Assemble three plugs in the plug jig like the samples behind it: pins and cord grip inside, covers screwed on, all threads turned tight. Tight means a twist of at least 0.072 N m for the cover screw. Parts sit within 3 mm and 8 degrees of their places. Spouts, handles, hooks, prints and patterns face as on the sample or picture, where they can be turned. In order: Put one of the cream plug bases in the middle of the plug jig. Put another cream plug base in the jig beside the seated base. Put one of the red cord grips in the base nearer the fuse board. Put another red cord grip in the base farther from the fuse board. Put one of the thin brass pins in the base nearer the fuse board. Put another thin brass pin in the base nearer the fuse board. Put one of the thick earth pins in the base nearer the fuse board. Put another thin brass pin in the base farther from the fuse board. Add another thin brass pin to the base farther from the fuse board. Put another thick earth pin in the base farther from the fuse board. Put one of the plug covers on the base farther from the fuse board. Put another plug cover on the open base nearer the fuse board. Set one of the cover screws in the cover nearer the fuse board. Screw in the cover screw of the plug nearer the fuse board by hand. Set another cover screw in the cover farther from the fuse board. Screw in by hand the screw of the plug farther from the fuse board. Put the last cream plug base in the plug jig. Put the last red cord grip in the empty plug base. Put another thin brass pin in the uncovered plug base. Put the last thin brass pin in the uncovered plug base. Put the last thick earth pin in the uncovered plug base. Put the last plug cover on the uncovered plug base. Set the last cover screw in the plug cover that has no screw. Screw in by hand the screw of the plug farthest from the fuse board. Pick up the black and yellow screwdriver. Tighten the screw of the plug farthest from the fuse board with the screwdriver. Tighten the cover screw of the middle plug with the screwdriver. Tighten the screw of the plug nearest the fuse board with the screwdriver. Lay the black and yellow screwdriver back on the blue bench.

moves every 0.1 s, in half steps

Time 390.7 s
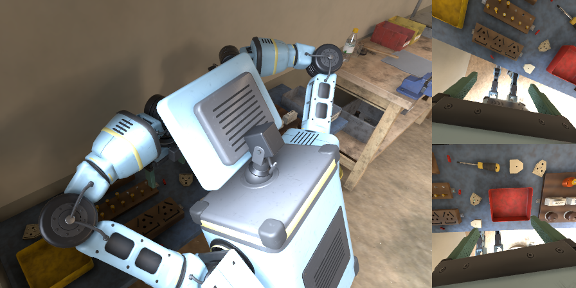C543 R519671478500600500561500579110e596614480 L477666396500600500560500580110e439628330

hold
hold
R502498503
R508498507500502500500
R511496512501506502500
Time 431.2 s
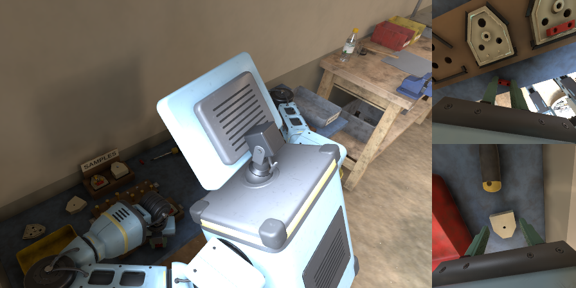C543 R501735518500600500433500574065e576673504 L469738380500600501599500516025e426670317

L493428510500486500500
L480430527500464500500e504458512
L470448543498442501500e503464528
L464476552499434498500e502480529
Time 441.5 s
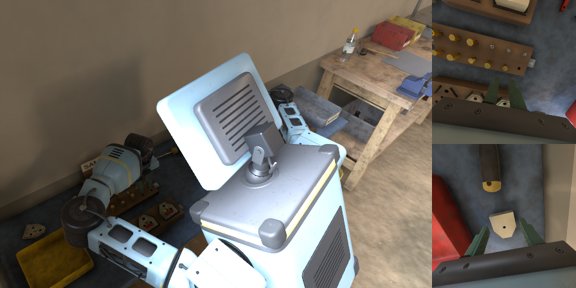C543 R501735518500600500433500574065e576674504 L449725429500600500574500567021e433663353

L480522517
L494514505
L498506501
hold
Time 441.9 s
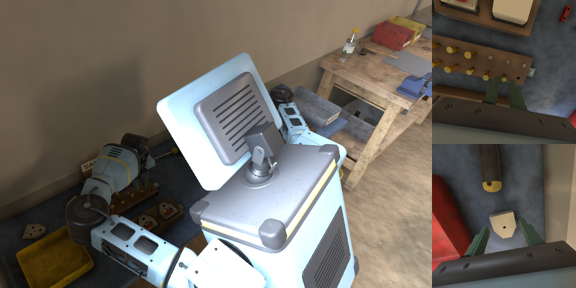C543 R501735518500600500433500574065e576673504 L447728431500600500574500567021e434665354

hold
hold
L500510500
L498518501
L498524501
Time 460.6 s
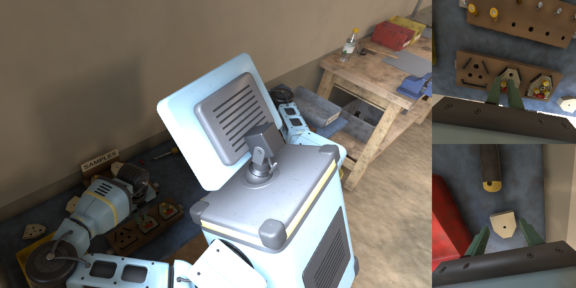C543 R501735518500600500433500574065e576674504 L452726396500600502575499567015e426663322

L420486550497500500500e502494529
L411496557e504496545
L407500560e504502549
L406502558e506508551
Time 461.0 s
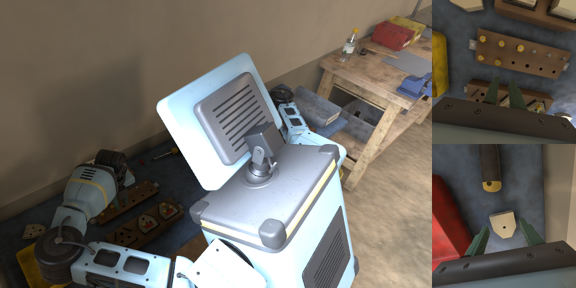C543 R501735518500600500433500574065e576674504 L434724408501600501575499567021e427663330

L411504555498500501500e509508558
L423508548
L451516532
L478522514
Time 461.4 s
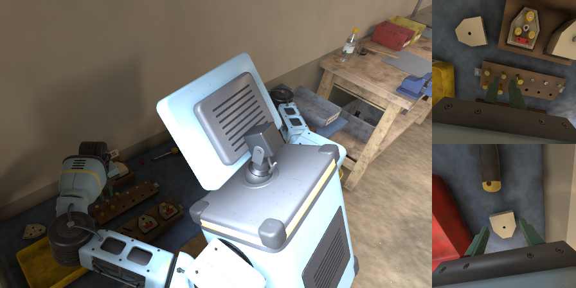C543 R501735518500600500433500574065e576674504 L418726418501600500574500567021e429665341

L495516504
hold
hold
hold
hold
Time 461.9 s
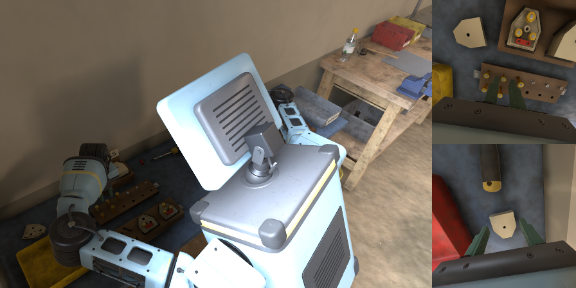C543 R501735518500600500433500574065e576674504 L418728419500600500575500567021e429666342

L498510501
L498520501
L500524500500498500500
L500520500
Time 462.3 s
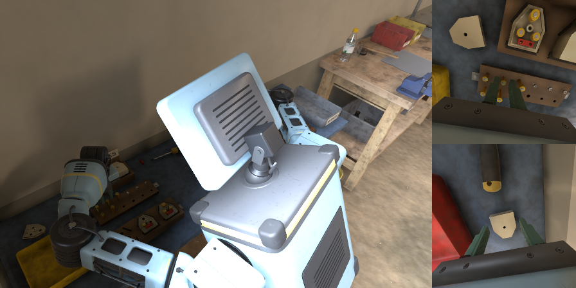C543 R501735518500600500433500574065e576674504 L418732419500600500574500567021e429668342

L502512499
L500504500
hold
L500500500500500500479
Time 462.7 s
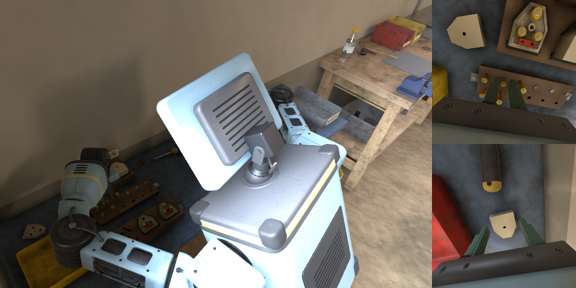C543 R501735518500600500433500574065e576674504 L417733419500600500574500567021e429669342

hold
hold
hold
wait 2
L500488500
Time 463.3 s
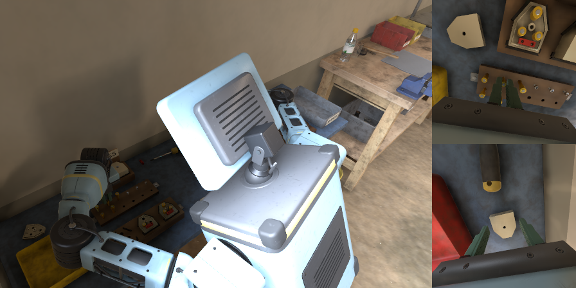C543 R501735518500600500433500574065e576674504 L418733419500600500574500567010e429669342

L502474499
L510450497
L523438490
L550444477
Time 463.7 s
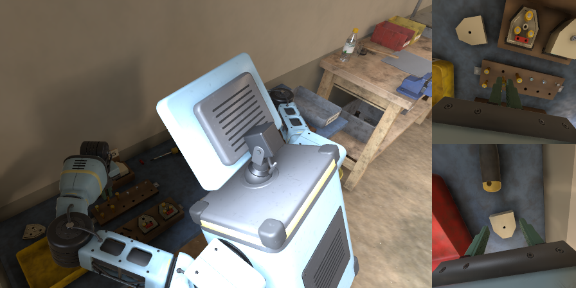C543 R501735518500600500433500574065e576674504 L420723418500600500574500567010e429664340

L578464464e494474459
L592480459e496476461
L595492456499502498500
L595498456
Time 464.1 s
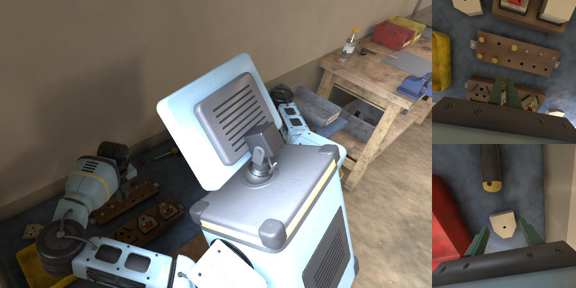C543 R501735518500600500433500574065e576674504 L436718410499600500574500567010e428659332

L595500456
L587500459
L575502463e498492491
L550510477e499496498
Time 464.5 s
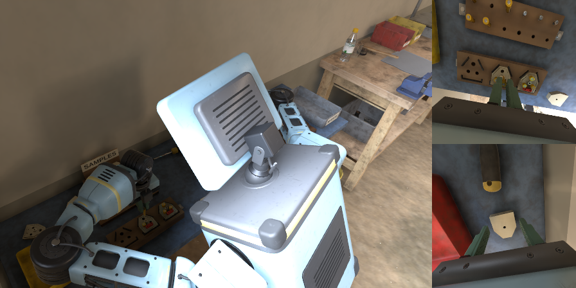C543 R501735518500600500433500574065e576673504 L455718401500600500575500567010e427658328

L524516489e500502500
L508512497
hold
hold
hold
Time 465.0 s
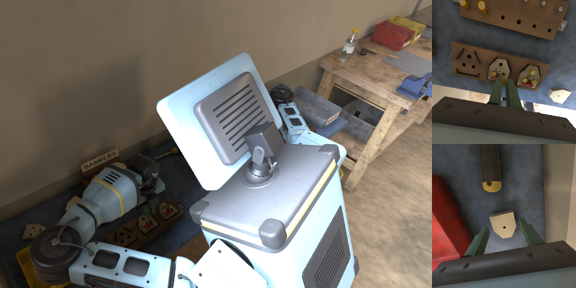C543 R501735518500600500433500574065e576673504 L460720399500600500575500567010e427658328

hold
L500508500
L499516498
L499524498
L500528500502498499500
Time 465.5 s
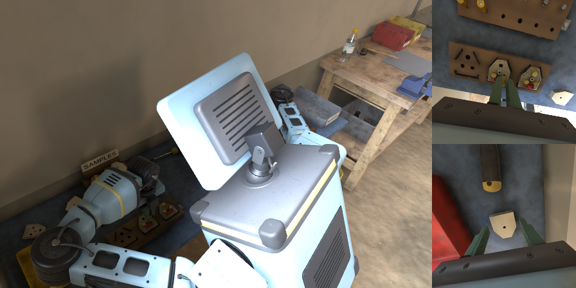C543 R501735518500600500433500574065e576673504 L460723398500600500575500567010e427660328

L500530500
L500528500
L500524500
L500518500
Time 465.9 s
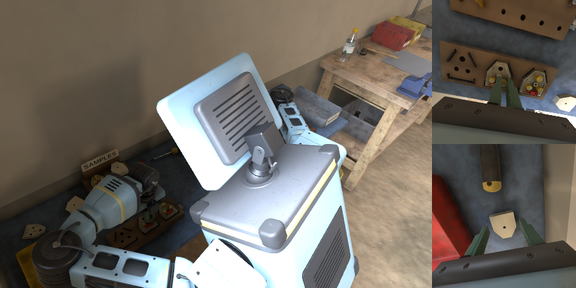C543 R501735518500600500433500574065e576673504 L460728398501600500574499567010e427663328

L500510500
hold
hold
L500500500500500500510
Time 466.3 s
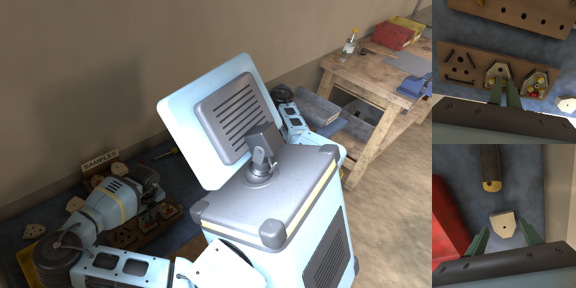C543 R501735518500600500433500574065e576673504 L460730398501600500574499567010e427664328

L500500500500500500505
hold
hold
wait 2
L500488500
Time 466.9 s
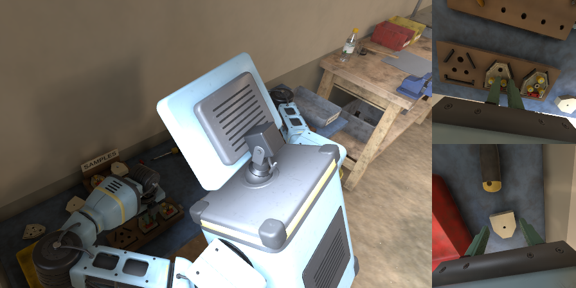C543 R501735518500600500433500574065e576673504 L460730398501600500574499567015e427664328

L495476504
L473470520
L450474540500500500507
L431484555e504492529
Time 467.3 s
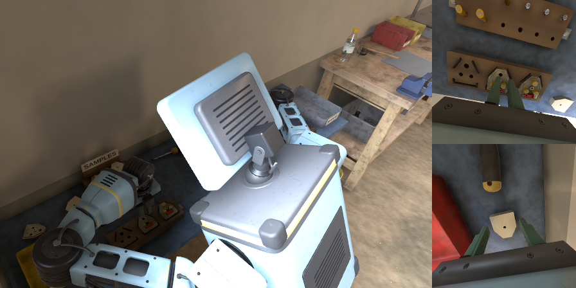C543 R501735518500600500433500574065e576673504 L454724403501600500574499567015e427662330

L419492561e506496538
L414494565e508502547
L414496565500502503500e511502554
L420500560
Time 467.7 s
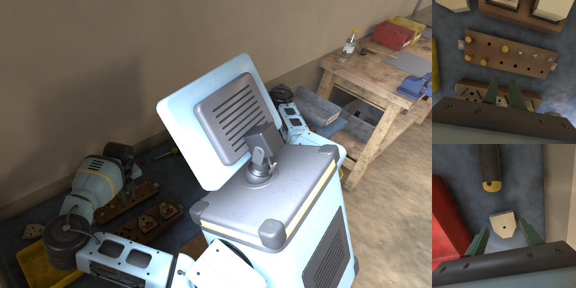C543 R501735518500600500433500574065e576674504 L438723415501600500574499567022e429662339

L431502552
L455512534
L479518516
L494514505
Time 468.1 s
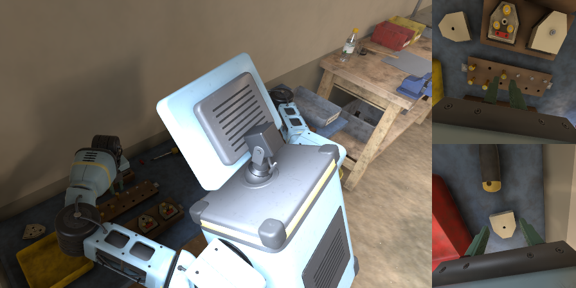C543 R501735518500600500433500574065e576674504 L426725425500600500575500567022e431664347

hold
hold
hold
hold
L500506500
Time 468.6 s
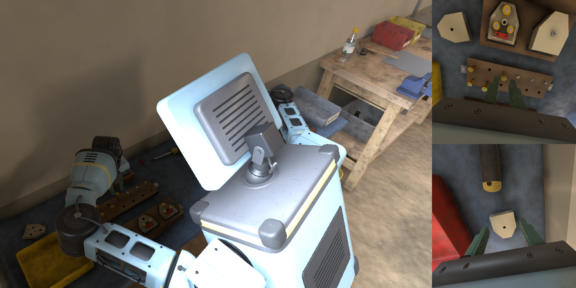C543 R501735518500600500433500574065e576674504 L426726425500600500575500567022e431665347

L500512500
L500518500500498500500
L498522501
L498520501
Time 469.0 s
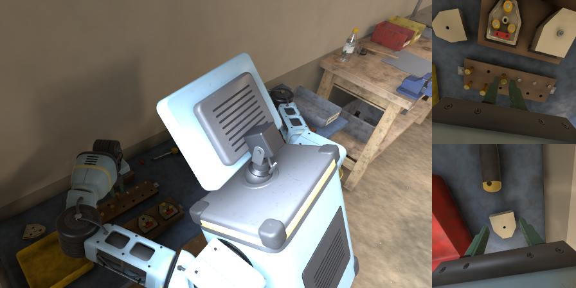C543 R501735518500600500433500574065e576674504 L426730425500600500574500567022e431666347

L500514500
hold
hold
L500500500500500500478
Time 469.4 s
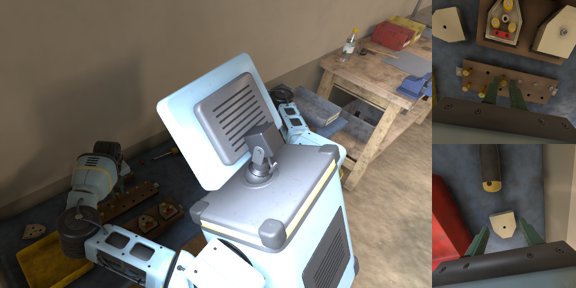C543 R501735518500600500433500574065e576674504 L426731425500600500574500567022e431667347

hold
hold
hold
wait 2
L500488500
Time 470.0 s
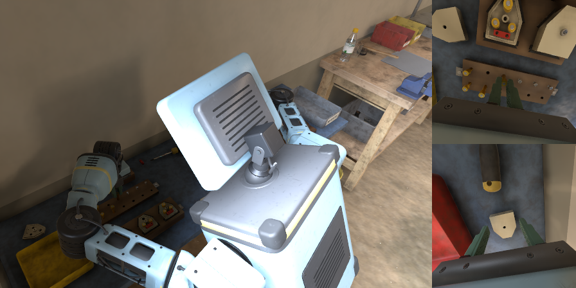C543 R501735518500600500433500574065e576674504 L426731425500600500574500567012e431667347

L502472499
L508450491
L521436482
L544444462
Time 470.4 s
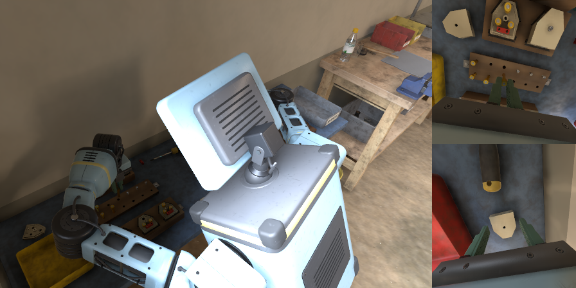C543 R501735518500600500433500574065e576674504 L429720422499600500574500567012e430663345

L567464442e489472446
L579482433e490476440
L581492431
L576498435
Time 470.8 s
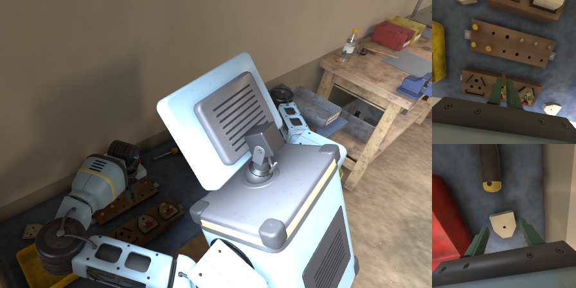C543 R501735518500600500433500574065e576673504 L445716407499600501574500567012e428658333

L565502443
L544508465
L522516483
L510514493
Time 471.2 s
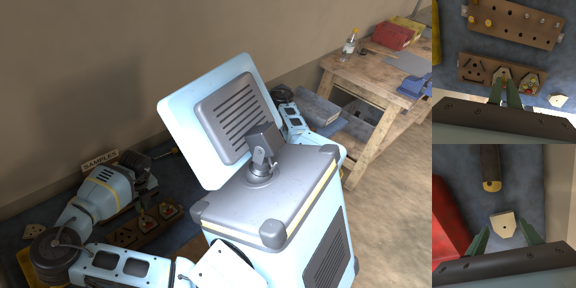C543 R501735518500600500433500574065e576673504 L454718401500600500574500567012e427658327

hold
L500500500
hold
hold
L500510500502500499500
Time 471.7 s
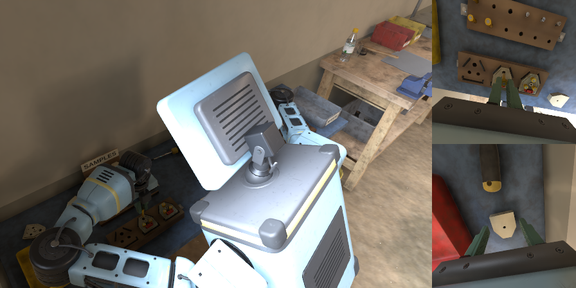C543 R501735518500600500433500574065e576673504 L454718400500600500574500567012e427659327

L499520498
L499528498
L500532500e498510501
L500534500501500502500e500508503
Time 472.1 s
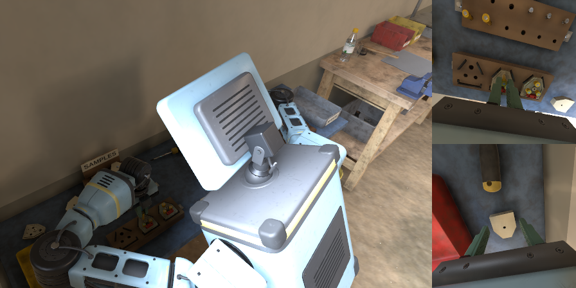C543 R501735518500600500433500574065e576674504 L453725400500600501574499567012e427661327

L500532500
L500528500
L500524500
L498512501
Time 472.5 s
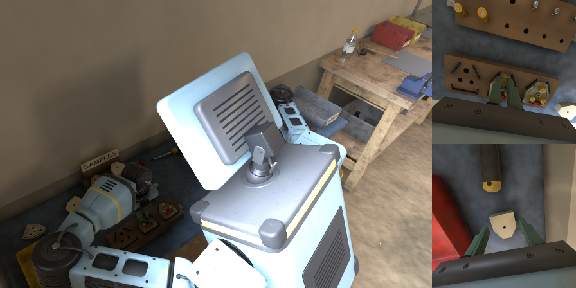C543 R501735518500600500433500574065e576673504 L453730400500600501574499567012e427664327

hold
hold
L500502500500500500510
L500502500500500500507
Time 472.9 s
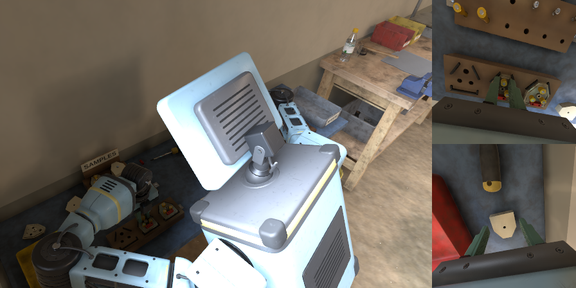C543 R501735518500600500433500574065e576673504 L453731400500600501574499567020e427664327

L500500500
hold
hold
hold
L500486500
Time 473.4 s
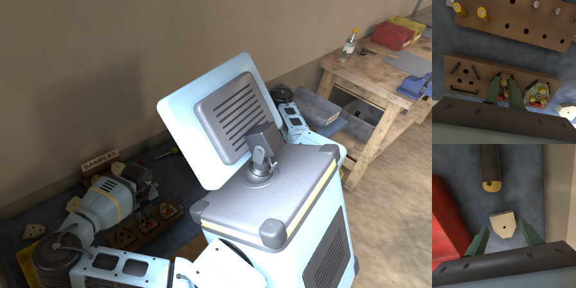C543 R501735518500600500433500574065e576673504 L453730400500600501574499567019e427664327

L504474502500496500500
L527470512500478500500
L554474525500460500540
L578484537500442500540e515478569
